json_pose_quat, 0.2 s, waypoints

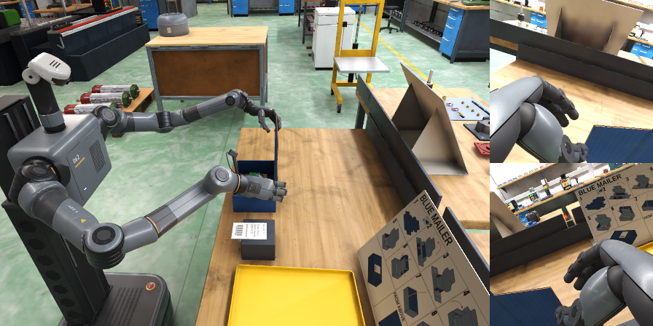R 760 -17 192, 40 74 -54, 88 -48 0, 34, tips 17 22 123, 26 72 125, 6 72 125, -15 72 121. L 757 405 197, 37 -67 -65, -88 -48 -1, 34, tips 17 -22 124, 26 -72 125, 6 -72 125, -15 -73 121. Base. Camera 740 -913 843, -7 84 -53, 100 6 -4
{"right": {"position": [0.760, -0.017, 0.192], "rotation": [0.244, -0.754, -0.448, -0.414], "gripper": 0.034, "thumb": [0.017, 0.022, 0.123], "index": [0.026, 0.072, 0.125], "middle": [0.006, 0.072, 0.125], "ring": [-0.015, 0.072, 0.121]}, "left": {"position": [0.757, 0.405, 0.197], "rotation": [0.212, 0.779, -0.464, 0.364], "gripper": 0.034, "thumb": [0.017, -0.022, 0.124], "index": [0.026, -0.072, 0.125], "middle": [0.006, -0.072, 0.125], "ring": [-0.015, -0.073, 0.121]}, "base": [0.000, 0.000, 0.000]}

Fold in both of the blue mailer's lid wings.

{"right": {"position": [0.761, 0.012, 0.192], "rotation": [0.241, -0.755, -0.452, -0.410], "index": [0.026, 0.071, 0.125]}, "left": {"position": [0.758, 0.376, 0.196], "rotation": [0.213, 0.779, -0.464, 0.364], "thumb": [0.017, -0.021, 0.124], "middle": [0.006, -0.073, 0.125]}}
